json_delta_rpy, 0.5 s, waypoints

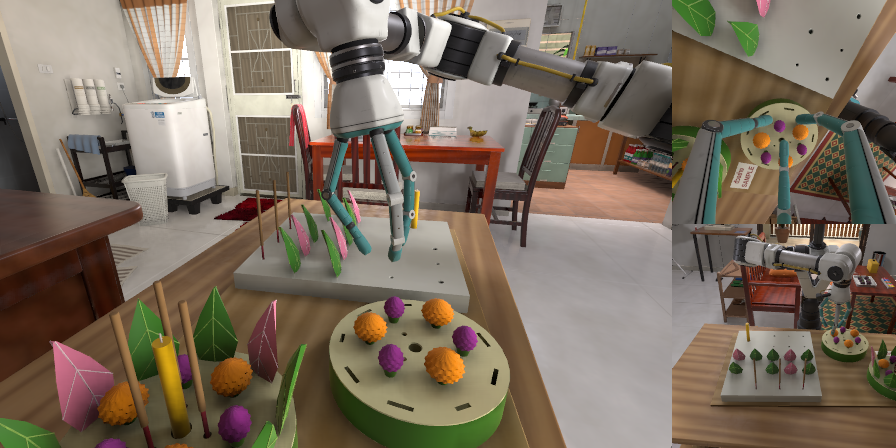R 522 35 925, -19 1 -98, -98 10 19, 41, tips 0 -27 199, 24 13 199, -24 14 200. Camera 490 442 1105, 22 -91 -35, -97 -23 0

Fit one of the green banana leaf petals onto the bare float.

{"arm": {"position": {"x": 100.4, "y": -90.4, "z": -17.7}, "rotation": {"roll": 1.2, "pitch": 6.1, "yaw": 7.9}, "thumb": {"thumb_x": 0.0, "thumb_y": 0.6, "thumb_z": -0.5}, "index": {"index_x": 0.6, "index_y": 0.5, "index_z": 0.1}, "middle": {"middle_x": 0.3, "middle_y": 0.7, "middle_z": -0.5}}}
